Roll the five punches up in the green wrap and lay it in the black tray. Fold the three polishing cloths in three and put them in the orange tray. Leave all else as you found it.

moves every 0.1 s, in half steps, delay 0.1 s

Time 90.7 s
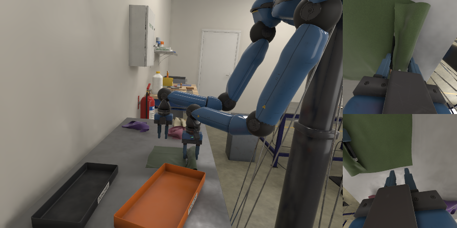C515 R492606527500600500400500508026e572551524 L528619495500600500600500492048e580553435

hold
hold
hold
hold
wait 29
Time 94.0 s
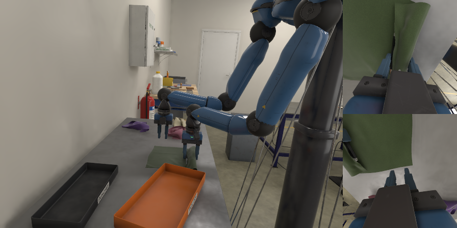C515 R492606527500600500400500508026e572551524 L528619495500600500600500492048e580553436

hold
hold
hold
hold
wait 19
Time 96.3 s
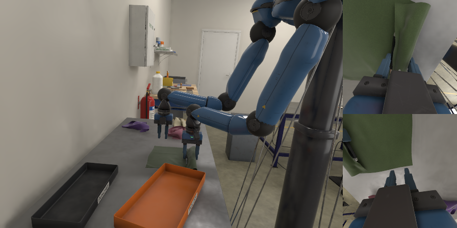C515 R492606527500600500400500508026e572551524 L528619495500600500600500492048e580553436

hold
hold
hold
L500500500
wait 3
L501498499500500500510
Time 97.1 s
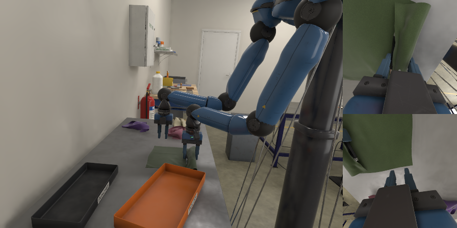C515 R492606527500600500400500508026e572551524 L528619495500600500600500492048e580553436

hold
hold
hold
hold
hold
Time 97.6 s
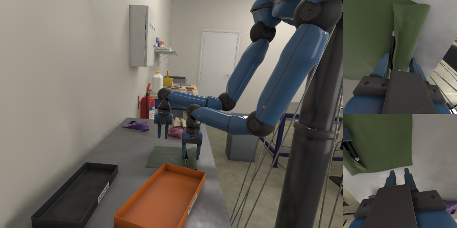C515 R492606527500600500400500508026e572551524 L528619495500600500600500492058e580553435

hold
hold
R499498499 L500482500
L500464500501500499500
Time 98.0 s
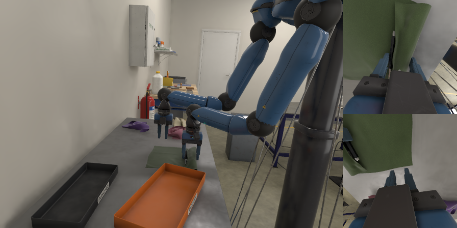C515 R492606527500600500400500508026e572551524 L528618495500600500600500492058e580553435

R497498497500502500500 L500454497
R496498496 L496456496500500500468
R491500492 L479468491
R487504488 L456480485
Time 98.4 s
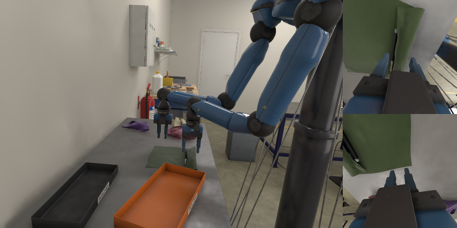C515 R491606526500600500400500509026e570551524 L526609494500600500600500492051e579553435

R481508482 L427486477
R478510476 L406488471
R478512476 L400492468
R481512479 L403496471
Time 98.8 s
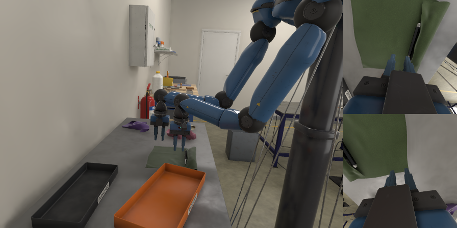C515 R487608522500600500400500509026e567550523 L510606489500600500600500492026e572551437

R485512480 L410504475
R488514483 L416510480
R490516485 L422520483
R490516487 L428528486
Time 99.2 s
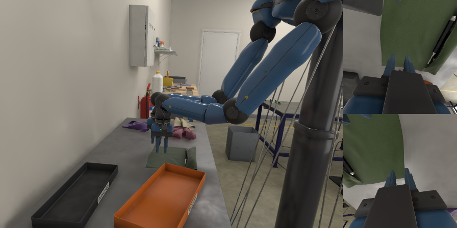C515 R484611518500600500400500509026e564548521 L490608484501600500600499492026e558544441

R493516490 L442530488
R494516494 L460526492
R497516497 L482522496
R499514499 L494518500
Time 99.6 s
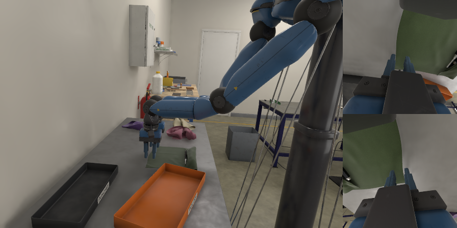C515 R482616516500600500400500509026e561546520 L479615482501600500600499492026e546535444

R500514500 L500518500
R501514501 L500516500
R500512500 L500514500
R500508500 L500508500
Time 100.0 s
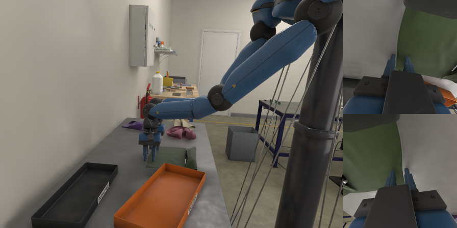C515 R482619516500600500400500509026e560546520 L479619482500600500600500492026e544533445

R500504500 L500504500
hold
L500498500
hold
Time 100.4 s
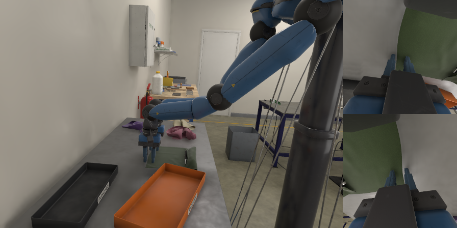C515 R482619516500600500400500509026e560546520 L478619482500600500600500492026e544533445

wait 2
R500500500 L500500500
R500502500 L500504500
R500504500 L500504500
R500506500 L501506499
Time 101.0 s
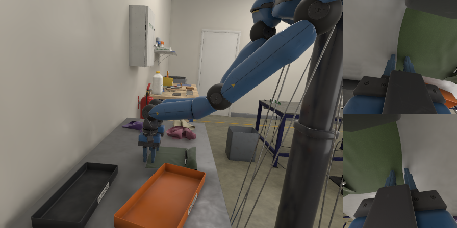C515 R482620516500600500400500509026e560546520 L478620482500600500600500492026e544533445

hold
L500506500
hold
hold
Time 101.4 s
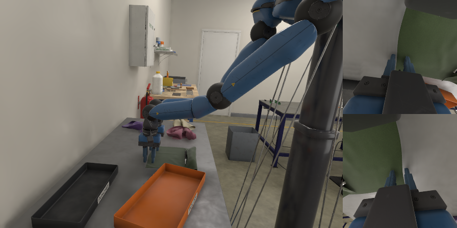C515 R482620516500600500400500509026e560546520 L478620482500600500600500492026e543532446

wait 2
R501506499500500500496 L503506500500500500496
R503506500
R506506500500500500492 L504506499500500500493
R506506500 L506506500
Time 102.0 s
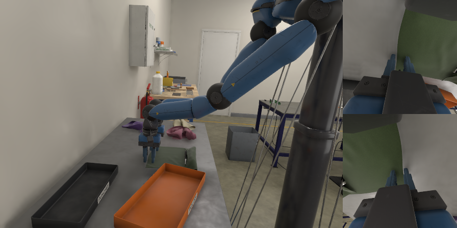C515 R482620516500600500400500509018e560546520 L478620482500600500600500492026e543533446

R506506500500500500496 L506506500500500500490
L504506499
R503506500500500500496 L504506499500500500495
R506506500 L506506500
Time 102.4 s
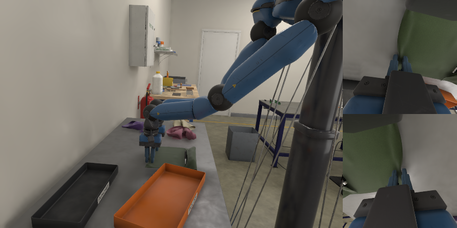C515 R483620516500600500400500509010e561547520 L479620482500600500600500492010e545534445

R506506500500500500497 L506508500500500500497
L507508498
R503506500
R506506500 L504506499
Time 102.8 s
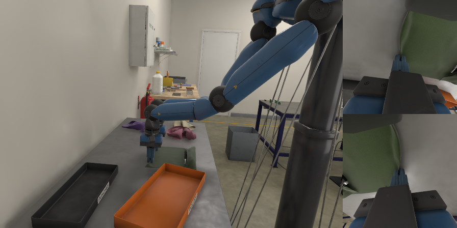C515 R483620516500600500400500509004e562547520 L480620482500600501600500492004e546535445

R506508500500500500495 L507506498499500499495
R506506500 L507508498
R506506500
hold
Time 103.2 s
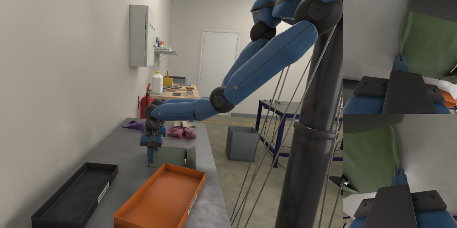C515 R484620516500600500400500509002e563547520 L481620482500600500600500492002e546535444

L504508499
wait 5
R504498501 L506500497
R507488501 L508490497
R508474500 L510474498
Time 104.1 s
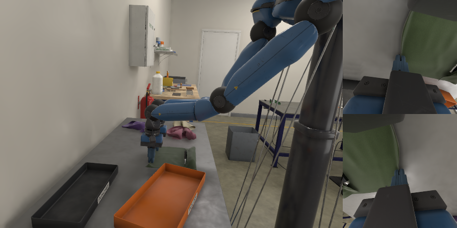C515 R485619516500600500400500509002e564548520 L481619482500600500600500492002e548537444

R511464500 L513464498
R518458498500498500500 L518460495
R521456498 L523456497500500503500
R527454498500500503500 L528452497500500506500
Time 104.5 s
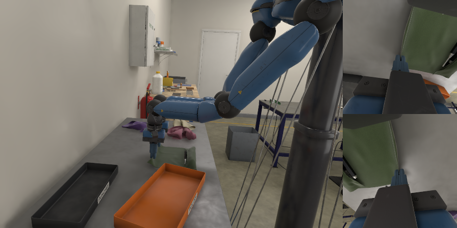C515 R487612516499600500400499508002e567550521 L484613481500600500600500492002e552540442

R532450498502500507500 L534452497500500506500
R538452498502500507500 L537454496500500506500
R541458498502500507500 L541456495499500507500
R545462496502500507500 L547462495500500508500
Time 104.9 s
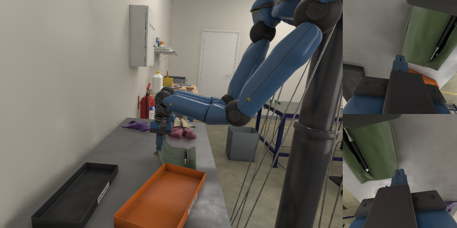C515 R495601515495600500400495508002e579554521 L492601481495600501600505492002e563548437

R551464496500500508500 L552466495500500508500
R557468496500500508500 L558470495500500508500
R562472496500500508500 L561472495500500508500
R565480496502500510500 L565478496500500508500
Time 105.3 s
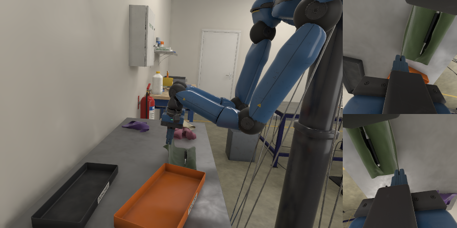C515 R507593514488599501401488508002e592557521 L503593480488599502599512492002e575553432

R565486496502500510500 L566486494500500508500
R566494494500500508500 L566496494500500508500
R566500494500500508500 L566500494500500508500
R568504496500500508500 L566504494500500508500
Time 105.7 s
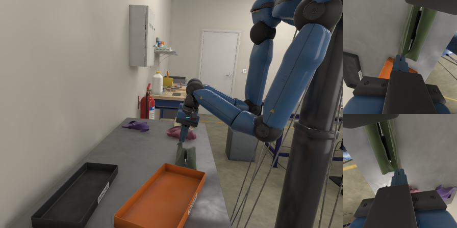C515 R519590513482598501402482508002e605557523 L516591479482598502598518492002e584556427

R568506496500500508500 L566506494500500508500
R566508494502500507500 L566508494500500508500
R562510496501500504500 L564510495
R559514496 L559516496
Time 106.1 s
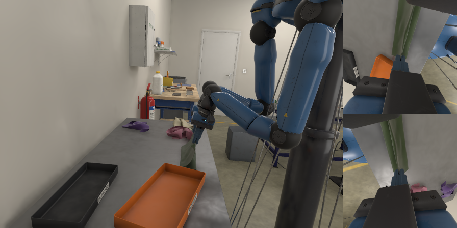C515 R536592512475597502403475508002e628554528 L533592477475597502596525492002e597557416

R557520496 L557520496
R554526496499500496500 L554526496500500497500
R552532498500500494500 L551532496500500494500
R544534498500500494500 L542534496500500492500
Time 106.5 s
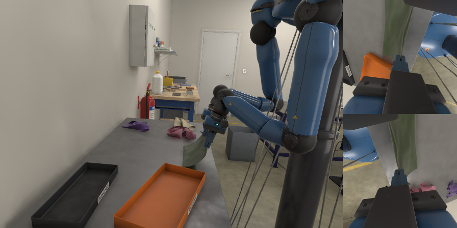C515 R547596511476597502403476508002e637551532 L544596476475597502597525492002e601557410

R532536498500500494500 L531536497
R518542498498500493500 L520542497500500494500
R510546498498500493500 L510546498500500492500
R506548500500500492500 L506548500500500492500
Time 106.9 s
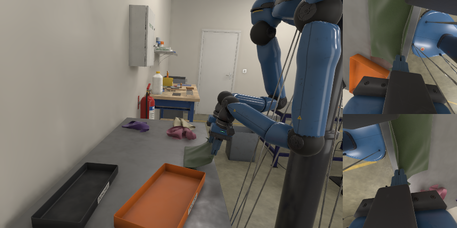C515 R554604511481598501402481508002e641549535 L551604476480598502598520492002e603557406

R506546500501500493500 L506548500498500493500
R506538500500500494500 L504538499500500494500
R503526500 L503526500
R500512500 L503512500
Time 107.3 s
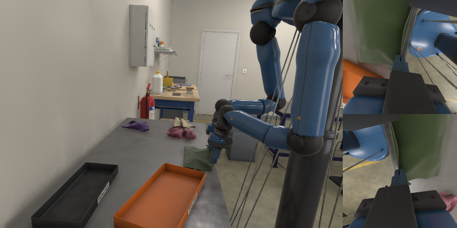C515 R555615510486599501401486508002e639550534 L552615476486599502599514492002e603557407

L501504499499500499500
hold
R501500501
L500498500
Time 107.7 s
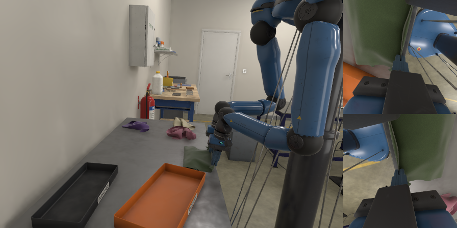C515 R555616510486599501401486508002e639550534 L552616475487599501599513492002e603557407

R503500500500500497500 L503498500
R506500500 L506500500
R508502500500500497500 L507502498500500497500
R510502498500500497500 L508500500
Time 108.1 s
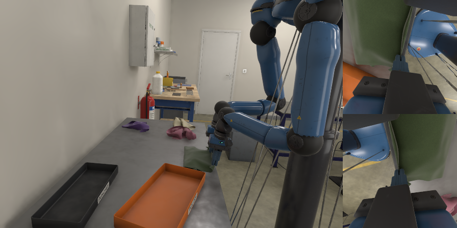C515 R556616510487599501401487508002e639550533 L553616476487599501599513492002e603557407

R510502498500502497500 L508500500500500497500
R508502500500502497514 L508500500500500497514
R504500499500500497500
hold
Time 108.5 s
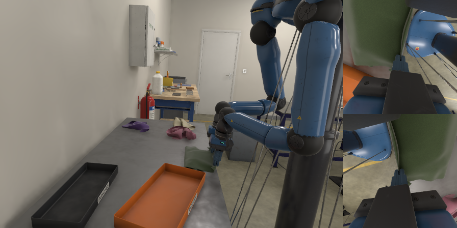C515 R558616510489599501401489509002e640549534 L554616475489599501599511492002e603557407

R500500500
hold
hold
hold
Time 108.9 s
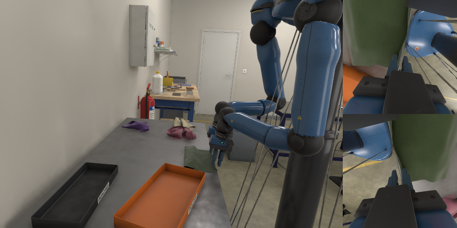C515 R558616510490600501401490509016e640549534 L555616475489599501599511492016e603557407

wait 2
R503500500 L503500500499500499500
R508502500500500497500 L508502500
R513502498 L514504500500500497500
R516504498500500497500 L516504498501500496500
R516504498499500496500 L513502498500500497500
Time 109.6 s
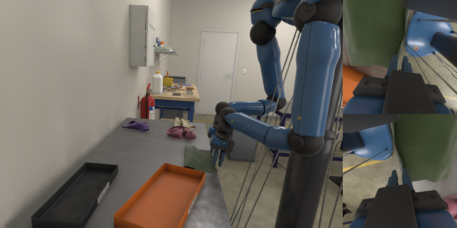C515 R560617510491600501401491509016e640549534 L556617475491600501599509492016e603557406

R511502500 L510502498500500497500
R506500500 L507502498
hold
hold
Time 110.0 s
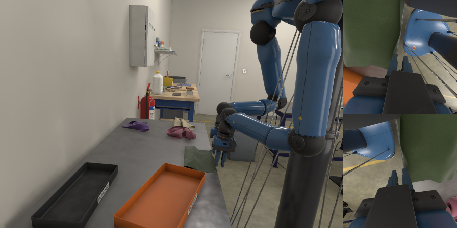C515 R562617510493600500401493509016e641549535 L559617475493600501599507492016e603557406

hold
R499488501 L499488501499500501500
R497474503 L496474501499500504500
R496466504 L494466503500500506500
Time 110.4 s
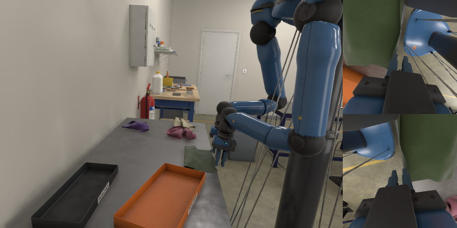C515 R562615510493600500401493509016e641549535 L558615475492600500599508492016e603557406

R494464506501500499540 L494464503500500506493
R489470512501500499540 L489470509500500508500
R481478517500500500540 L480478515500500508500
R472484526501500499540 L471482522502500507500
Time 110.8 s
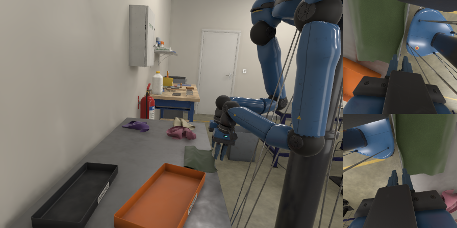C515 R559608513494600500401494509029e641549531 L556608477486599501599514492010e602557407

R467486535501500499540 L461484529502500507500
R461488538500500497537 L455488532500500508500
R457490539 L454488533500500508500
R455492538500500497500 L457490533500500508500
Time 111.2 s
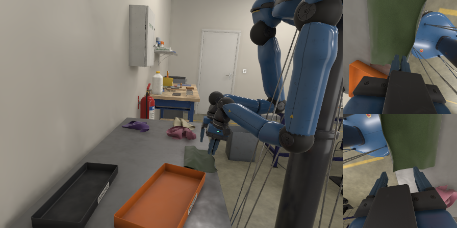C515 R551605521495600500400495509080e633553524 L547605484480598501598520492008e598557415

R458496535 L460494531500500508500
R454498531501500496500 L460502528502500510500
R451498528 L461508526500500511500
R447498527500500497500 L464516526500500511500
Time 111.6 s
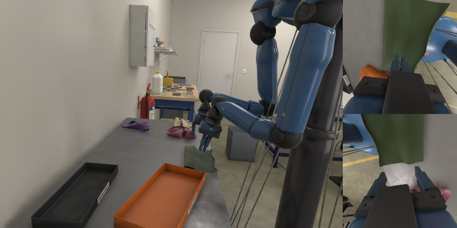C515 R541605528498600500400498508080e621556521 L538606490473596502596527492008e594557421

R448500525500500497500 L465520525503500511500
R458500521500500497500 L472516520502500510500
R472498515 L482512513500500506500
R486498506 L493506507501500504500
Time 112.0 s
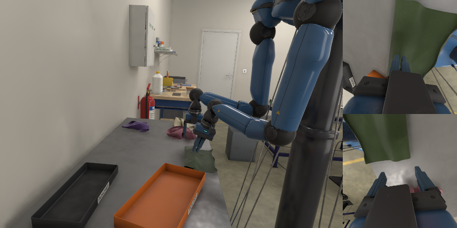C515 R532605532500600500400500508080e610557522 L531609495467594502594533492008e592557425

hold
hold
hold
L499502499
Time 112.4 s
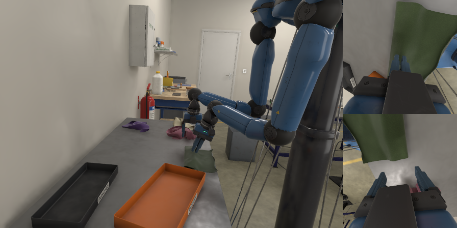C515 R531605532500600500400500508080e610557522 L531610495466594503594534492008e592557425

L497504500
L497508500
L497510500
L499508499
